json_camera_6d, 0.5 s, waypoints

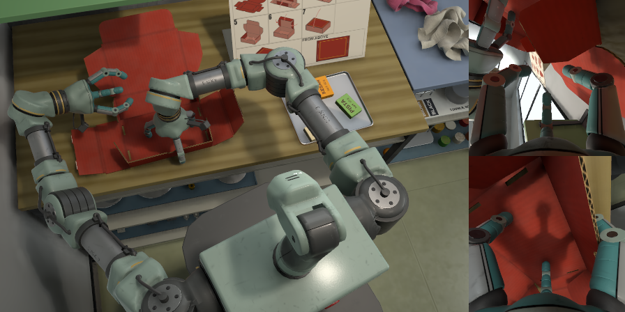R -166 -46 1217, -2 41 91, -65 69 -33, 122, tips 0 -67 146, 56 32 147, -67 36 145. L -299 -178 1158, 82 -27 50, -54 -7 84, 58, tips 0 37 147, 32 -19 147, -32 -19 146. Base. Camera 1116, 4 -40 -91
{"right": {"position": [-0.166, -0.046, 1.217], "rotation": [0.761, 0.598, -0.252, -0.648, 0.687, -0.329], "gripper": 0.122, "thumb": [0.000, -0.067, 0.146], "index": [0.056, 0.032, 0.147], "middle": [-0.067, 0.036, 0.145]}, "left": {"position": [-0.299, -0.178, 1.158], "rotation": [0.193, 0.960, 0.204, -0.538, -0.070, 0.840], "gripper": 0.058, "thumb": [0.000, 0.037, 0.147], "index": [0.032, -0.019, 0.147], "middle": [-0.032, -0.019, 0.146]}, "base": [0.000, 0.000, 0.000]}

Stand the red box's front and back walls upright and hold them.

{"right": {"position": [-0.162, -0.037, 1.231], "rotation": [0.761, 0.575, -0.300, -0.649, 0.684, -0.334], "gripper": 0.106, "thumb": [0.000, -0.062, 0.147], "index": [0.051, 0.030, 0.148], "middle": [-0.056, 0.032, 0.148]}, "left": {"position": [-0.285, -0.129, 1.149], "rotation": [0.137, 0.972, 0.189, -0.493, -0.099, 0.864], "gripper": 0.060, "thumb": [0.000, 0.038, 0.147], "index": [0.033, -0.019, 0.147], "middle": [-0.033, -0.019, 0.147]}, "base": [0.000, 0.000, 0.000]}
